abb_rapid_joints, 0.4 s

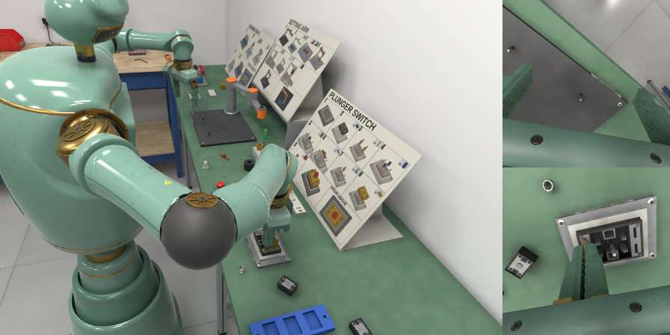R joints 117 71 -121 122 116 -91 82, 392 -332 961, 0 0 -100, 8 100 0, 1. L joints 132 87 -120 125 -123 112 -157, 358 401 1027, 1 0 -100, -38 93 0, 110. Torso joints 329. Base. Camera 130 -827 1537, 32 77 -56, 93 -36 4
T_ROB_R: MoveAbsJ [117.1,70.6,-120.9,122.4,116.3,-91.4,82.0], vmax, fine, tool0;
T_ROB_R: g_MoveTo 1.3;
T_ROB_L: MoveAbsJ [131.8,86.9,-120.0,124.5,-123.2,112.4,-157.5], vmax, fine, tool0;
T_ROB_L: g_MoveTo 110.0;
Set_torso [328.8];
Set_base [0.0,0.0,0.0];

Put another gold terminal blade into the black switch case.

T_ROB_R: MoveAbsJ [115.4,70.4,-121.1,122.1,114.2,-89.6,81.6], vmax, fine, tool0;
T_ROB_R: g_MoveTo 0.3;
Set_base [0.1,0.0,0.0];
